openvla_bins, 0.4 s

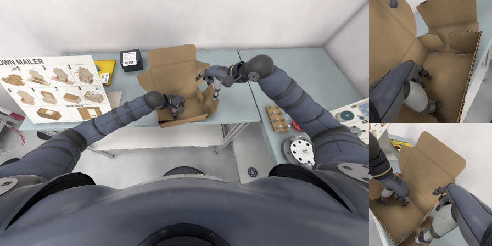R 91 -148 554, -25 42 87, -59 -78 20, 72, tips 15 -12 123, 15 106 123, 6 44 74, -10 40 66, -21 39 59. L -27 -64 680, 11 49 86, -49 78 -38, 35, tips 15 -12 124, 15 -81 125, 6 -43 74, -10 -40 66, -21 -39 59. Base. Head -2 64. Camera 1449, 0 -44 -90

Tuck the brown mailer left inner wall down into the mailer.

122 124 129 92 145 196 192 128 128 128 128 128 128 128 128 128 128 128 128 128 128 128 128 128 128 128 128 128 54 128 127 128 127 127 128 128 128 128 128 128 128 128 128 128 128 128 128 128 128
